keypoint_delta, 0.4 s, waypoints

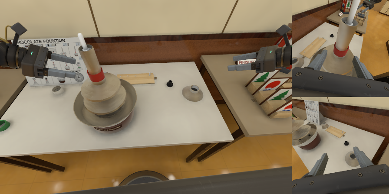R 364 310 426, -66 55 51, 61 0 79, 73. L -268 282 360, 82 50 29, 33 1 -95, 73. Base. Camera 641, 0 78 62, 100 0 0

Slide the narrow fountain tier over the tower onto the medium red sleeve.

R494660555498487517506487510 L365463433480516590411518547 B500500500
